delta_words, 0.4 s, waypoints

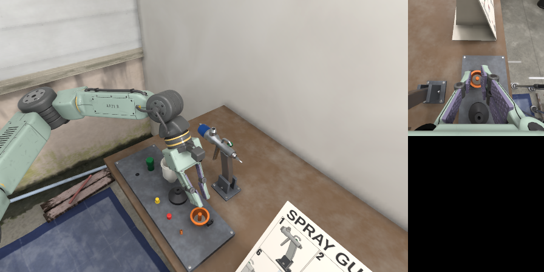R 15 520 348, 37 82 -44, -77 0 -63, 20. Base. Camera 1466, 3 67 74, 100 -5 0

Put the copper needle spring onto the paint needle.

R left 60 down 49 near 34 tipnear 15 tipright 12 B500500500
